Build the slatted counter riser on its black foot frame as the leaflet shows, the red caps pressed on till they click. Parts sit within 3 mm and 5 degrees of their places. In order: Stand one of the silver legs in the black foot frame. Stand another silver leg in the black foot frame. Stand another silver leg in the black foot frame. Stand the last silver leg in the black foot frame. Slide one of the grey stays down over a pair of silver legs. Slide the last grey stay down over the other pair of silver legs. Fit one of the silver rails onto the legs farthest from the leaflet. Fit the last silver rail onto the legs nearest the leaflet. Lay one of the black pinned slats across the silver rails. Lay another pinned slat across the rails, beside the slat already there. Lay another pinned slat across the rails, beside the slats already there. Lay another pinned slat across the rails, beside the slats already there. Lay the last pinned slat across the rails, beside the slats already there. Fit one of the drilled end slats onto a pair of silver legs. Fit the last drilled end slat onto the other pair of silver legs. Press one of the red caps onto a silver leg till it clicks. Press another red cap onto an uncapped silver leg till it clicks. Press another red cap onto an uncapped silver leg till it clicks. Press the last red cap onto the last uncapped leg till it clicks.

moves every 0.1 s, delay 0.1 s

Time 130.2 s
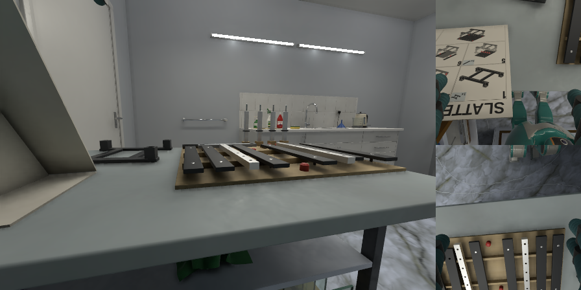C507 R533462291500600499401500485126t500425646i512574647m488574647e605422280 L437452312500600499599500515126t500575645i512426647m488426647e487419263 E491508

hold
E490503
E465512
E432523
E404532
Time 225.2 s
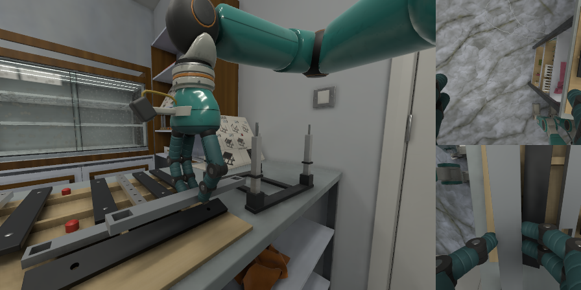C505 R491521309500600500431500572023t500480645i512520646m488520646e558456340 L345457216482597518571500571126t500575645i512426647m488426647e425419226 E454506

R500467537500488500500
R503468538500487500500
R508469539500486499500
R512470539500484500500
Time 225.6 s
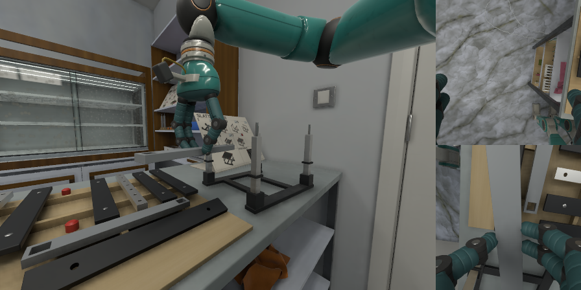C505 R491506325500600500419500559023t500480645i512520646m488520646e564452338 L345457216482597518571500571126t500575645i512426647m488426647e425419226 E454506

R517473538500483500500
R521474537501483500500
R525477536501483500500
R528479534501482500500e517493492
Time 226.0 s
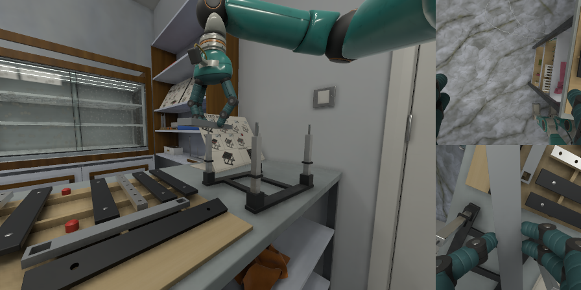C505 R498494342500600500407500537023t500480645i512520646m488520646e571450336 L345457216482597518571500571126t500575645i512426647m488426647e425419226 E454506

R530482532500482499500
R532484530500482500500
R535487529501482500500
R537488528501482500500
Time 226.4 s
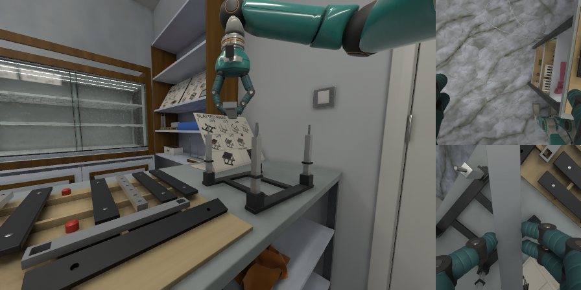C505 R511486357500600499401500511023t500480645i512520646m488520646e579448332 L345458216482597518571500571126t500575645i512426647m488426647e425419226 E454506

R538491527501482499500
R539494527500482499500
R539497526500482500500
R539499525501482500500
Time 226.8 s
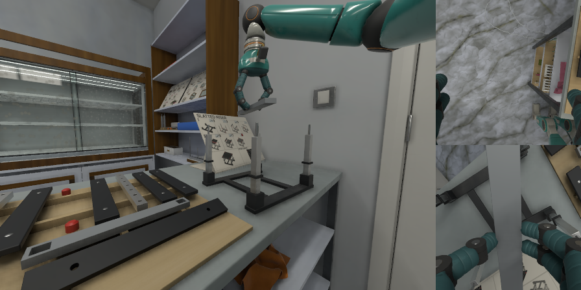C505 R528481369500600500401500484023t500480645i512520646m488520646e586448328 L345457216482597519571500571126t500575645i512426647m488426647e425419226 E454506

R540502525501482500500
R539505526500483500500
R535509525500484500500
R530512523501485500500
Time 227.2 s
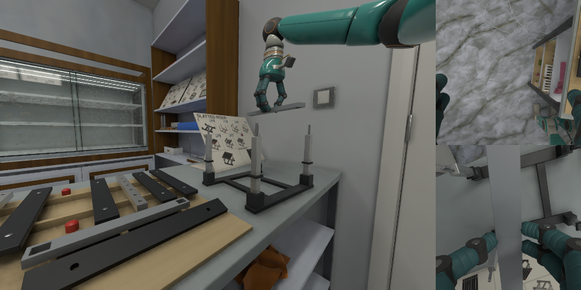C505 R546482380499600499409499458023t500480645i512520646m488520646e591448325 L345457216482597519571500571126t500575645i512426647m488426647e425419226 E454506

R521513517501489499500
R511512510501494499500
R504507505
R501502501500499500500
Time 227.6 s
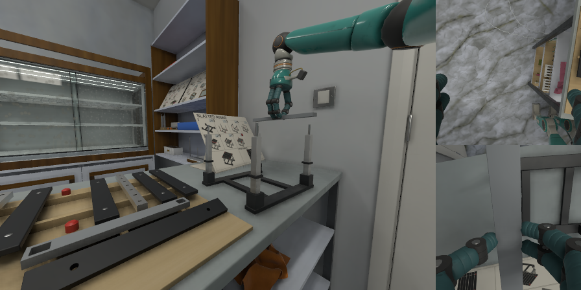C505 R556488388500600500417500444023t500480645i512520646m488520646e592449325 L345457216482597518571500571126t500575645i512426647m488426647e425419226 E454506

R500500500
hold
R500501500
R500506501501501501500
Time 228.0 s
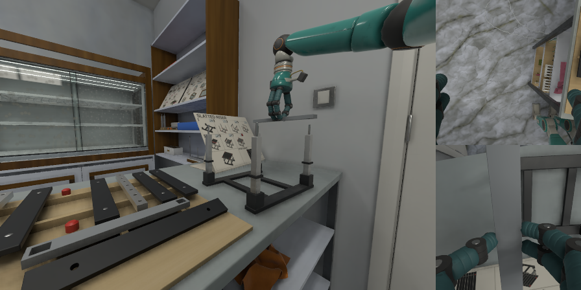C505 R556488388500600500418500443023t500480645i512520646m488520646e592449325 L345457216482597518571500571126t500575645i512426647m488426647e425419226 E454506

R501512502501501503500
R501516501
R501518501
R500517500
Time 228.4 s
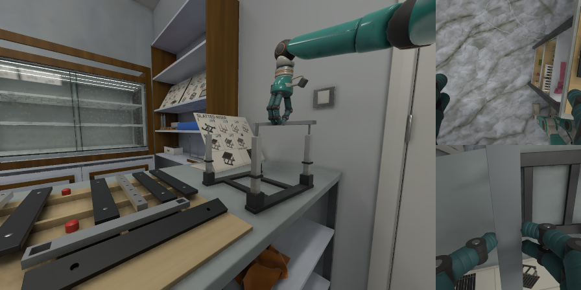C505 R557493389497600501417498444023t500480645i512520646m488520646e594449324 L345457216482597518571500571126t500575645i512426647m488426647e425419226 E454506

R500514500
R500507500
hold
hold
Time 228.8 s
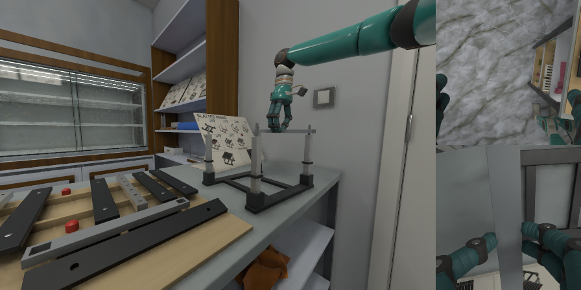C505 R557499389497600501417498444023t500480645i512520646m488520646e595449323 L345457216482597518571500571126t500575645i512426647m488426647e425419226 E454506

hold
R500501500
R500503500
R500505499
R500504500
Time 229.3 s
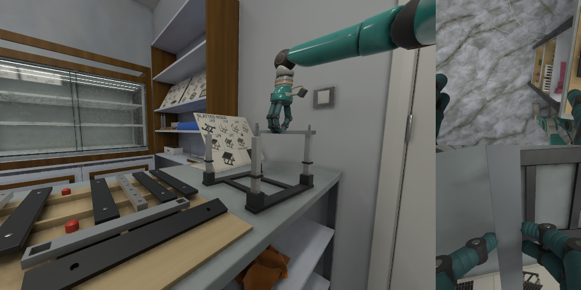C505 R557500389497600501417498444023t500480645i512520646m488520646e595449323 L345457216482597518571500571126t500575645i512426647m488426647e425419226 E454506

R500502500
R500501500
Rt500514495i500489497m500488496
hold
hold
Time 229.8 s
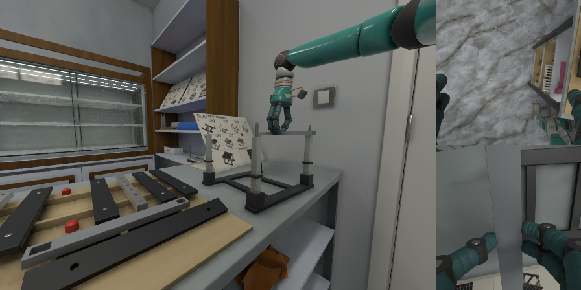C505 R557501388497600501417498444023t500480645i512520646m488520647e595449323 L345457216482597518571500571126t500575645i512426647m488426647e425419226 E454506

R500499500500501501500
R500498500501501501500
R500499500502500501500
R500500500
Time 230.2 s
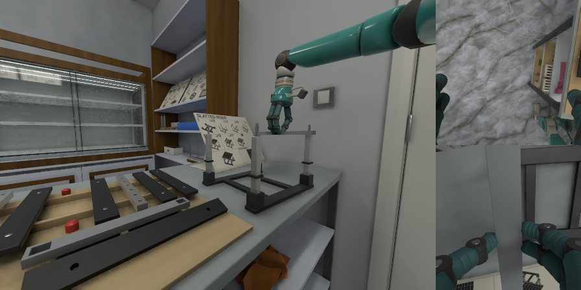C505 R557501389496600501417498444023t500480645i512520646m488520647e595449323 L345457216482597518571500571126t500575645i512426647m488426647e425419226 E454506

R500501500501500501500
R500502500502500502500
hold
hold
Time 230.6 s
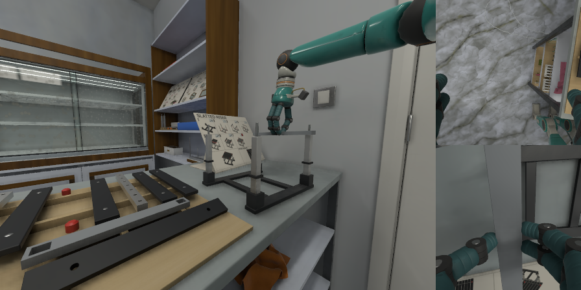C505 R557501389494600504417497444023t500480645i512520646m488520647e597448321 L345457216482597518571500571126t500575645i512426647m488426647e425419226 E454506

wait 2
R500499500
R500498500500500501500
R501498500501500501500
R501499500501500501500
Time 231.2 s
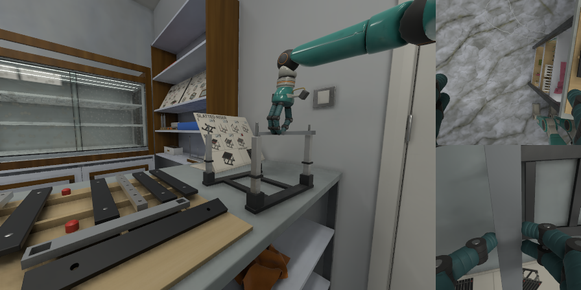C505 R557501389494600504417497444023t500480645i512520646m488520647e597448321 L345457216482597518571500571126t500575645i512426647m488426647e425419226 E454506

R500500499501501501500
R500501500502500502500
R500501500
R501501499501500501500
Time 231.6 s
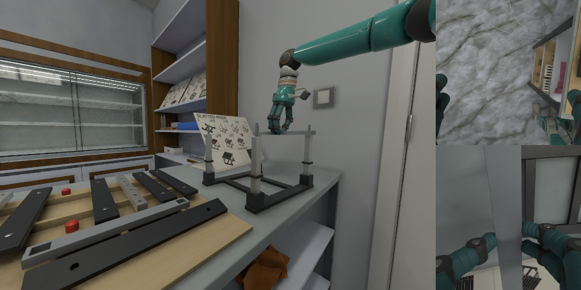C505 R557501389492599506417496444023t500480645i512520646m488520647e598448320 L345457216482597518571500571126t500575645i512426647m488426647e425419226 E454506

hold
hold
hold
R499500501501500501500
R499499501
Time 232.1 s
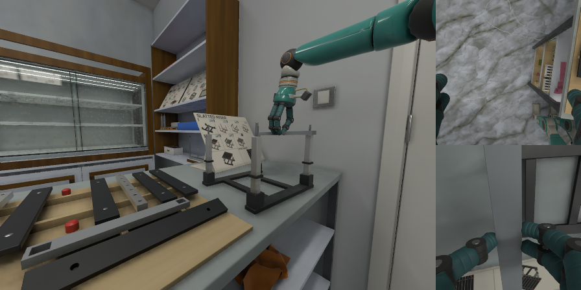C505 R557501388491599506417496444023t500480645i512520646m488520647e599447319 L345457216482597518571500571126t500575645i512426647m488426647e425419226 E454506

hold
R500500500501500501500
R500501499502500501500
R501501499502500501500
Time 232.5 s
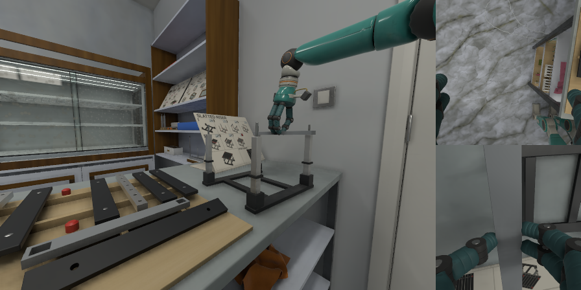C505 R557501389490599508417496444023t500480645i512520646m488520647e599447319 L345457216482597518571500571126t500575645i512426647m488426647e425419226 E454506

hold
hold
R500500500500500501500
hold
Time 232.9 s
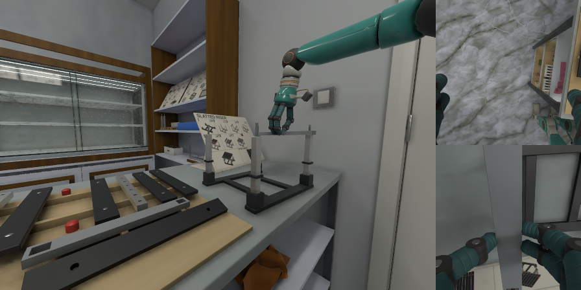C505 R557501388489599509417496444023t500480645i512520646m488520647e600447318 L345457216482597518571500571126t500575645i512426647m488426647e425419226 E454506

R500500500
R500499500
R500497500
R500495500
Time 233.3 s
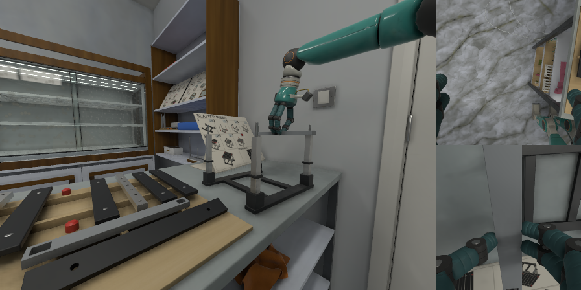C505 R557501388489599509417496444023t500480645i512520646m488520647e600447317 L345457216482597518571500571126t500575645i512426647m488426647e425419226 E454506

R500495500
R500496501
R500497501501500500500
R500499500501500501500
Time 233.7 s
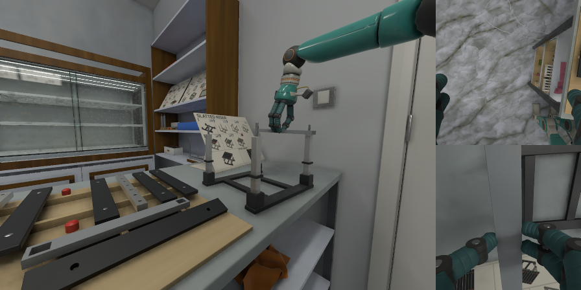C505 R557499388489599509417496444023t500480645i512520646m488520646e600447318 L345457216482597518571500571126t500575645i512426647m488426647e425419226 E454506

R500500500501500501500
R500501500501500501500
R500502500502500501500
R500502500
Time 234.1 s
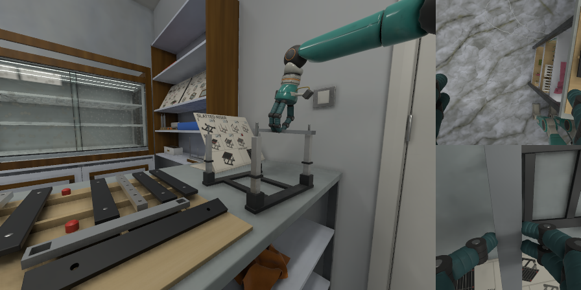C505 R557499389487599511417496444023t500480645i512520646m488520646e601446317 L345457216482597518571500571126t500575645i512426647m488426647e425419226 E454506

R500503500501500501500
R500504500
R500504500
R500500500
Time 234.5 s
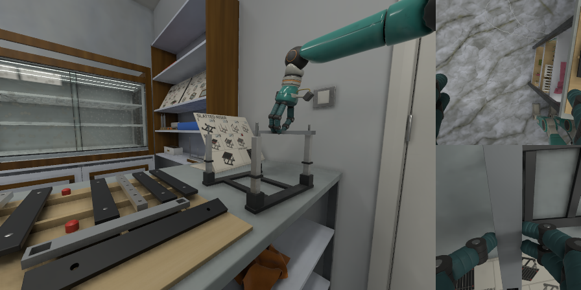C505 R557500389486598512417496444023t500480645i512520646m488520646e601446316 L345457216482597518571500571126t500575645i512426647m488426647e425419226 E454506

hold
hold
hold
hold
hold
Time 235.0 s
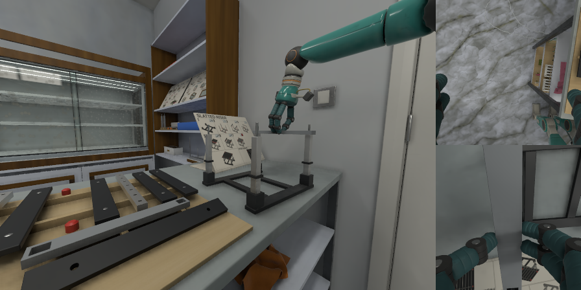C505 R557500389486598512417496444023t500480645i512520646m488520647e601446316 L345457216482597518571500571126t500575645i512426647m488426647e425419226 E454506

hold
R500499500
R500498500
R500499500501500500500
R500501500
R500503500
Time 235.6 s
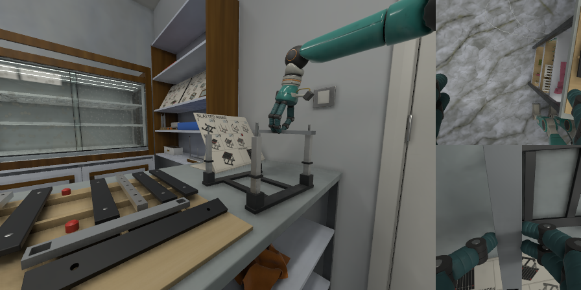C505 R557500389486598513417496444023t500480645i512520646m488520646e602446316 L345457216482597518571500571126t500575645i512426647m488426647e425419226 E454506

R500504500
R500500500
Rt500513496m500487495
hold
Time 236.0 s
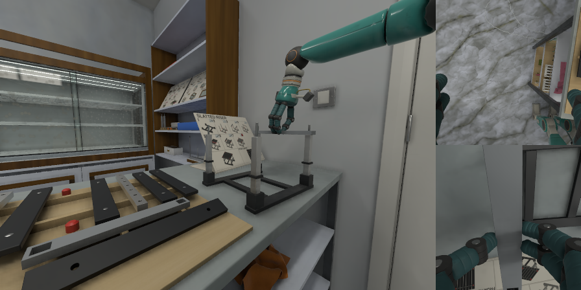C505 R557500389487598513417496444023t500480645i512520646m488520647e602446316 L345458216482597518571500571126t500575645i512426647m488426647e425419226 E454506

hold
hold
hold
hold
R500501500499500499500
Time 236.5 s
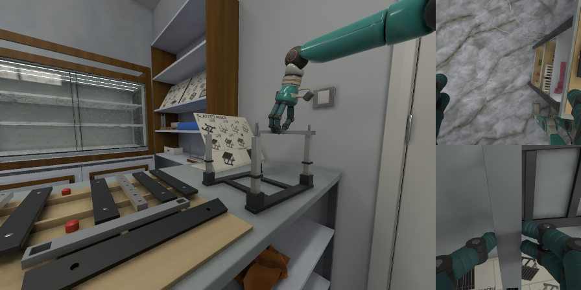C505 R557500389487598513417496444023t500480645i512520646m488520646e602446316 L345457216482597518571500571126t500575645i512426647m488426647e425419226 E454506

R500501500498500498500
R500501500496500498500
R500501501495500497500
R499501502494500496500
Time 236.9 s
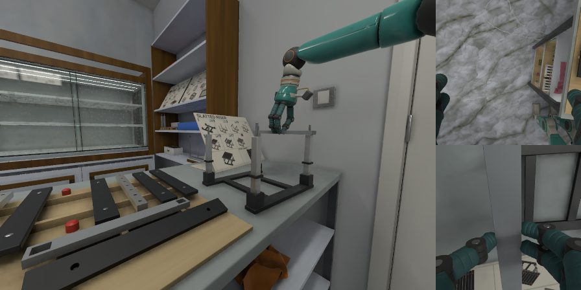C505 R557500388489599508417496444023t500480645i512520646m488520646e600447318 L345457216482597518571500571126t500575645i512426647m488426647e425419226 E454506

R499501501494500495500
R499501501494500496500
R499501501495500497500
R499501500
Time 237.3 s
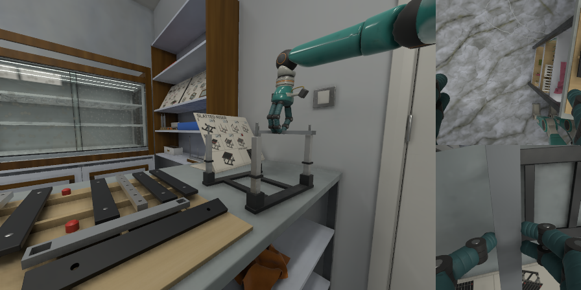C505 R557500389495600500417496444023t500480645i512520646m488520646e595449323 L345458216482597518571500571126t500575645i512426647m488426647e425419226 E454506

hold
Rt500514495m500489496
hold
hold
R500499500
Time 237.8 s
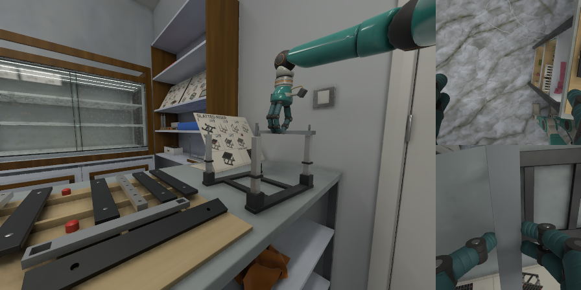C505 R557500389496600499417496444023t500480645i512520646m488520645e594450324 L345457216482597518571500571126t500575645i512426647m488426647e425419226 E454506

R500498500500499499500
R500498500501499499500
hold
R501499500501500500500
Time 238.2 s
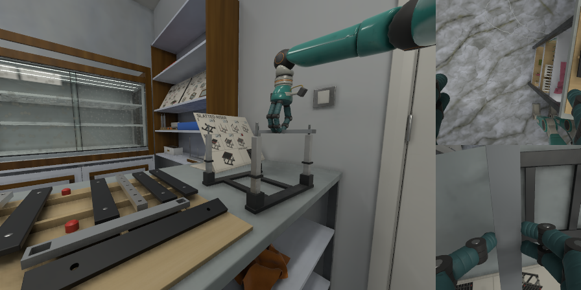C505 R557499389497600499417497444023t500480645i512520646m488520645e594449324 L345457216482597518571500571126t500575645i512426647m488426647e425419226 E454506

hold
R500500500
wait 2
R500499499501500500500
hold
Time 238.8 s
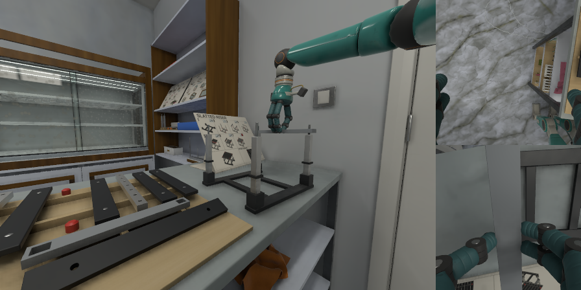C505 R557499389497600500417498444023t500480645i512520646m488520645e595449323 L345457216482597518571500571126t500575645i512426647m488426647e425419226 E454506

R500499500501500500500i500489496m500490497
R500500500502500500500
R500500500502500500500
R500500499502500500500
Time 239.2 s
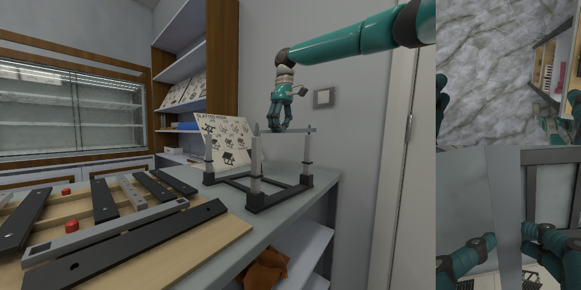C505 R557499388497600502418499443023t500480645i512520646m488520646e596449322 L345457216482597518571500571126t500575645i512426647m488426647e425419226 E454506

hold
hold
hold
hold
R500500500501500501500
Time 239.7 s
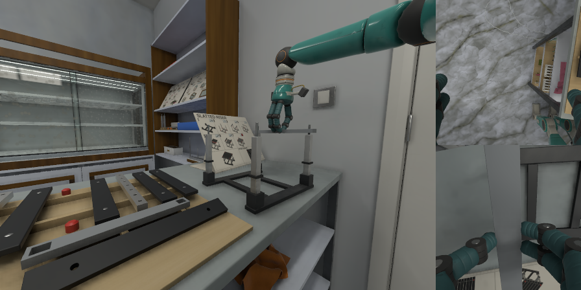C505 R557499388497600504418500443023t500480645i512520646m488520646e596448321 L345457216482597518571500571126t500575645i512426647m488426647e425419226 E454506

R499500500501500502500
R500500500
R500500500500501501500
hold
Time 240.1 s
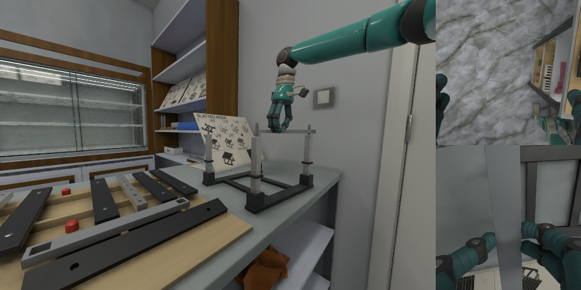C505 R557499388496600505417499444023t500480645i512520646m488520646e597448321 L345457216482597518571500571126t500575645i512426647m488426647e425419226 E454506

hold
R500501500
R500502500
R500503500
R500504500
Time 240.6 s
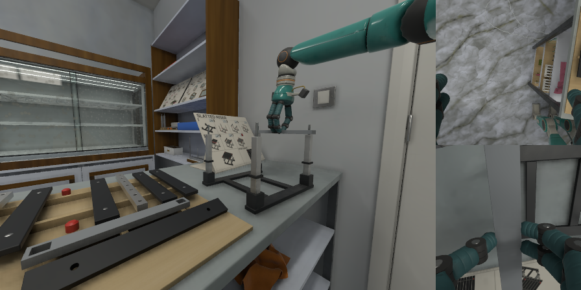C505 R557500388495600505417499444023t500480645i512520646m488520646e597448321 L345457216482597518571500571126t500575645i512426647m488426647e425419226 E454506

R500503500
hold
R500500500
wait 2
R500508500
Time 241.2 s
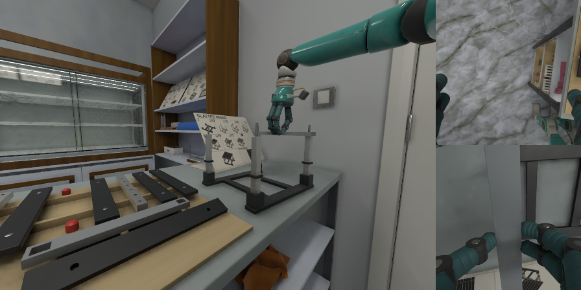C505 R557501388495600505417499444023t500480645i512520646m488520646e597448321 L345457216482597518571500571126t500575645i512426647m488426647e425419226 E454506

R500517500
R500523500501500500500
R500526500
R500527500
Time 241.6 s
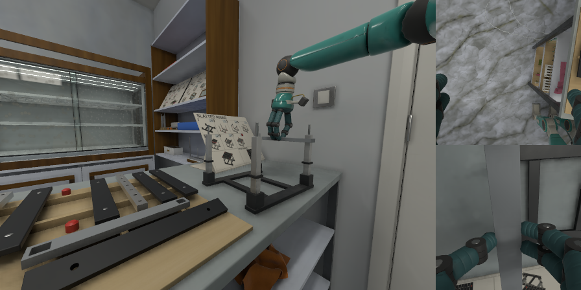C505 R557507388495600506417499444023t500480645i512520646m488520646e598448320 L345457216482597518571500571126t500575645i512426647m488426647e425419226 E454506

R500526501
R500522501
R500517500
R499508500
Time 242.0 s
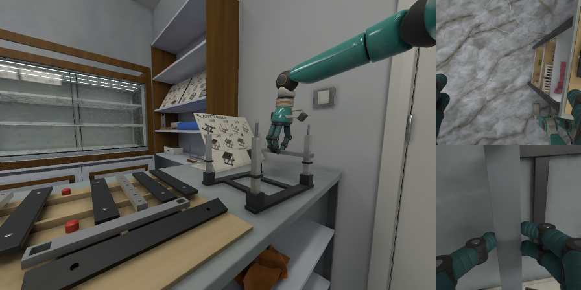C505 R557519388495600506417499444023t500480645i512520646m488520646e597449321 L345457216482597518571500571126t500575645i512426647m488426647e425419226 E454506

R500502500500500499500
R500500500t500515495m500491498
hold
Rt500511496i500491497m500493498
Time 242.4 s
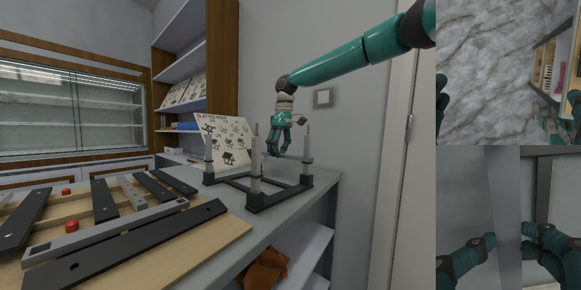C505 R557521388496600506417500444023t500480645i512520646m488520646e597450322 L345457216482597518571500571126t500575645i512426647m488426647e425419226 E454506

Rt500503499i500497499m500497499
Rt500499500i500501500m500500499
Rt500497500i500502500m500502500
Rt500497500i500503500m500503500
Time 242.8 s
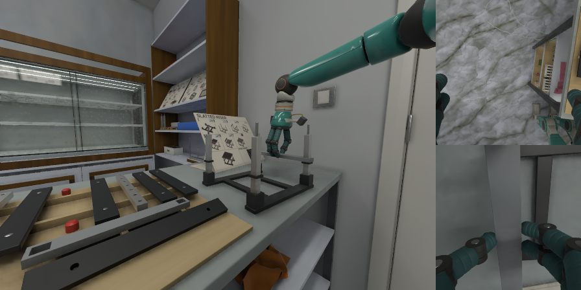C505 R557521388496600506417500444025t500479646i512521646m488521646e597450322 L345457216482597518571500571126t500575645i512426647m488426647e425419226 E454506

Rt500496500i500504500m500504500
Rt500495500i500504500m500505500
Rm500503500
Ri500502500
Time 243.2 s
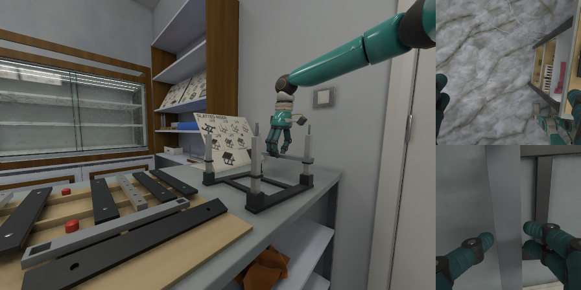C505 R557521388496600506417500444033t500475646i512525646m488525646e597450321 L345457216482597518571500571126t500575645i512426647m488426647e425419226 E454506

hold
hold
hold
R500491500
R499481499500499500500i500499500
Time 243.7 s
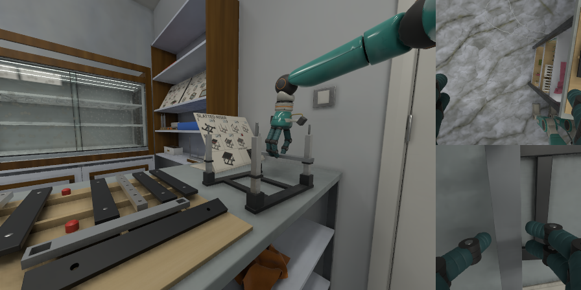C505 R557521388496600506417500444037t500472646i512527646m488526646e597450321 L345457216482597518571500571126t500575645i512426647m488426647e425419226 E454506

R495476495500497500500
R488476490500494500500
R478479482500489500500
R471483476499484499500
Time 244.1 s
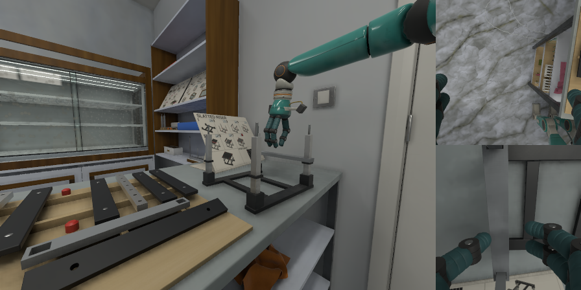C505 R553510385496600506421500438037t500472646i512526646m488526646e598448320 L345457216482597518571500571126t500575645i512426647m488426647e425419226 E454506

R467487473499482499500
R466491472500482499500
R466494472500483499500
R466495472499483500500
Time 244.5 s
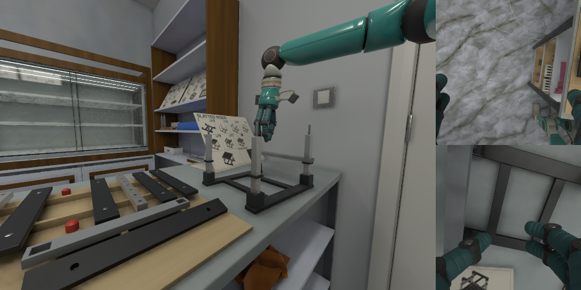C505 R538505373496600505441501420037t500472646i512526646m488526646e597448321 L345457216482597518571500571126t500575645i512426647m488426647e425419226 E454506

R466497473499482500500
R465498473499482499500
R465499473499482499500
R466500472499482499500
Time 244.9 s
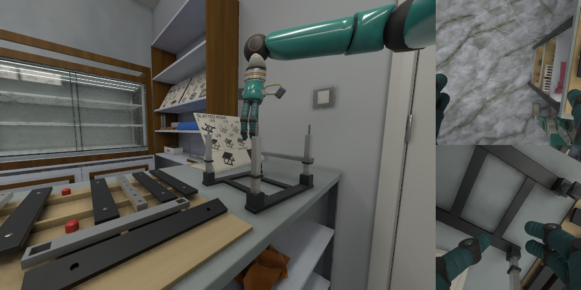C505 R522504361496600502464501407037t500472646i512526646m488526646e592450325 L345457216482597518571500571126t500575645i512426647m488426647e425419226 E454506

R466501472500482499500e480504513
R466502473500483500500
R466503473500483500500
R466505473500482499500
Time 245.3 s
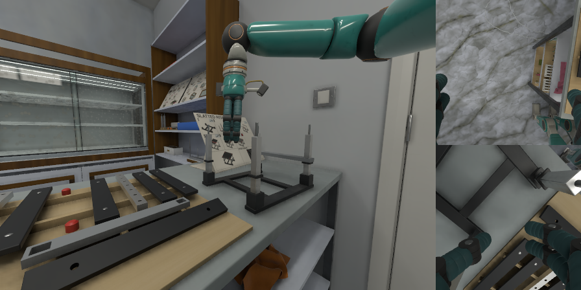C505 R507504349497600501491501400037t500472646i512526646m488526646e584452331 L345457216482597518571500571126t500575645i512426647m488426647e425419226 E454506

R465506473500482499500
R465507473500483499500
R466508472500482499500e465507511
R466509472500482500500e464507509
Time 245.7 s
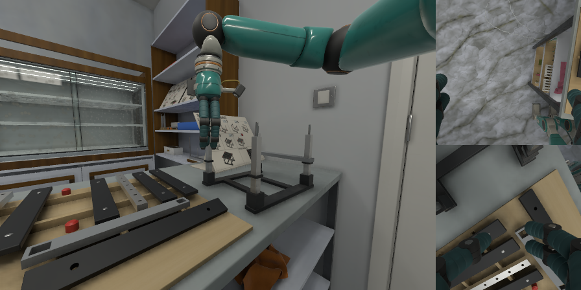C505 R492507337498600501518501402037t500472646i512526646m488526646e569456338 L345457216482597518571500571126t500575645i512426647m488426647e425419226 E454506

R466510473500483500500e462507507
R466513473500483499500
R465514473500482499500
R466517473500482499500
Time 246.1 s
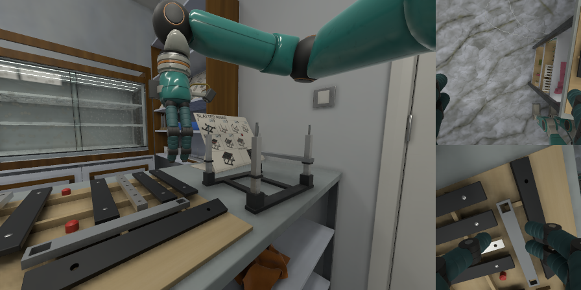C505 R476512325499600500544501410037t500472646i512526646m488526646e552460341 L345457216482597518571500571126t500575645i512426647m488426647e426419226 E454506

R469518475500484500500
R473520478500486500500
R481519485500490500500
R489515492500495501500
